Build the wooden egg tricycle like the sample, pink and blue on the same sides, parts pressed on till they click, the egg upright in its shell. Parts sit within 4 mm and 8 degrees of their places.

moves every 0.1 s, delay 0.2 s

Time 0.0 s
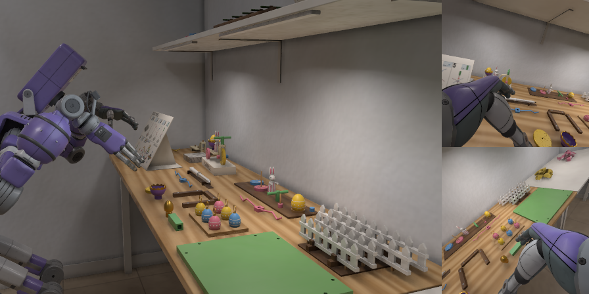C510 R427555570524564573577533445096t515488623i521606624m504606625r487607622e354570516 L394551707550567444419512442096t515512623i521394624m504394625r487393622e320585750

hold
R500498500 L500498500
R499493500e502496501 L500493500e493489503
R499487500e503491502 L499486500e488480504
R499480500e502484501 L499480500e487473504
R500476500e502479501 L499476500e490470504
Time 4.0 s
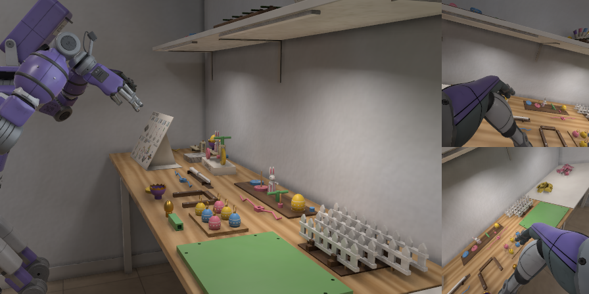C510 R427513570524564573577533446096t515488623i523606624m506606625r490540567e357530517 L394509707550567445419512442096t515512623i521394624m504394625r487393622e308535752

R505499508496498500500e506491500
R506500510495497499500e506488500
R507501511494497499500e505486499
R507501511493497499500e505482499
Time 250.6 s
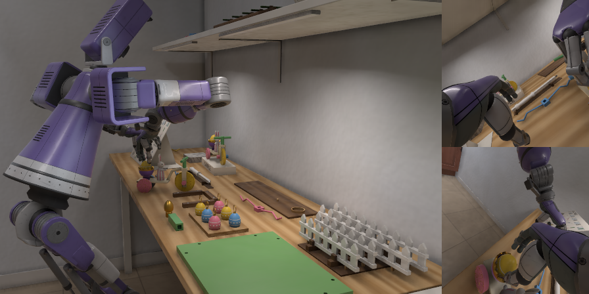C510 R422579675505600506443498582050t514514625i524578625m507580626r490542561e496509616 L419580719541591508411542481075t515499624i524408625m507408625r490460566e309517708

R500455500
R500460500
R500468500e496474493
R500478500e497480494
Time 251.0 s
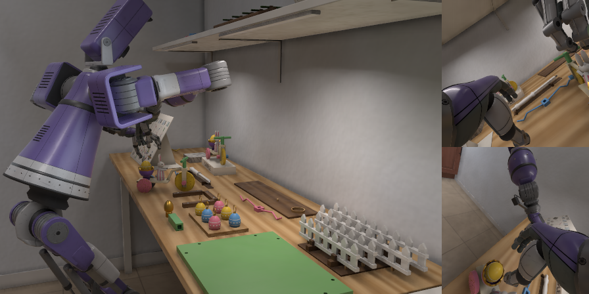C510 R422562675505600507443498582050t515514625i524578625m507580626r490541566e495495613 L419580719541591508411542481075t515499624i524408625m507408625r490460566e309518708

R500488500e497488497
Re499497499
hold
hold
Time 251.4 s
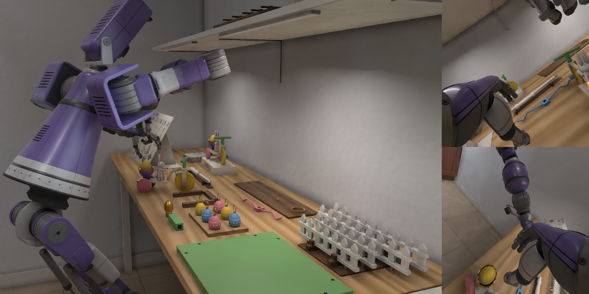C510 R422552675505600506443498582050t515514625i524578625m507580626r490541566e494487611 L419580719541591508411542481075t515499624i524408625m507408625r490460566e309518708

hold
hold
hold
hold
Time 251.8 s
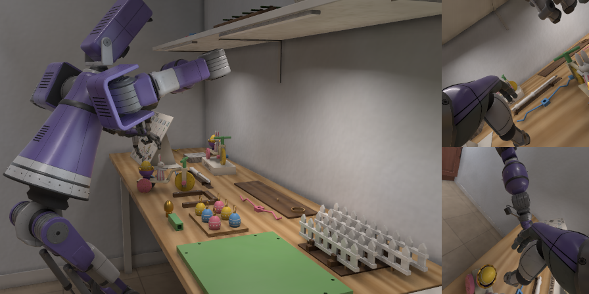C510 R422552675505600506443498582050t515514625i524578625m507580626r490541566e494487611 L419580719541591508411542481075t515499624i524408625m507408625r490460566e309518708

hold
hold
hold
hold
